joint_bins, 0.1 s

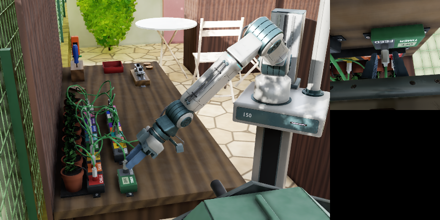R joints -6 59 -38 92 14 -1 32, 691 -313 62, 46 -57 -68, 78 62 0, 29. Torso joints 562. Base. Camera 1598 256 699, -83 -40 -39, -44 90 0

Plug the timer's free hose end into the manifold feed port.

130 116 134 137 122 128 123 66 128 128 128 128
